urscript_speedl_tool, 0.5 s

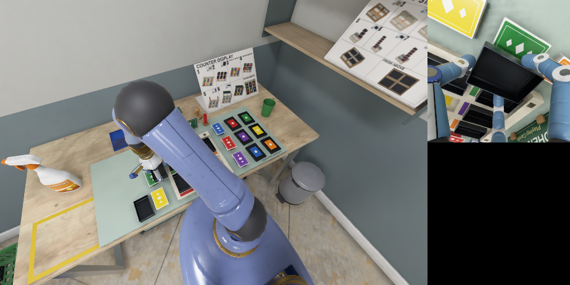R -255 706 354, 3 100 -1, -48 2 88, 72, tips 0 -44 146, 38 21 146, -39 22 147. Base. Camera 779, 0 81 59, 100 0 0

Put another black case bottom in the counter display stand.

speedl(in_tool([-0.206, -0.105, 0.008, 0.01, -0.04, 0.00]), a=5)
rq_move(153)
set_thumb([0.000, 0.000, 0.000])
set_index([0.000, 0.000, 0.000])
set_middle([0.000, 0.000, 0.000])
set_base([0.000, 0.000, 0.000])
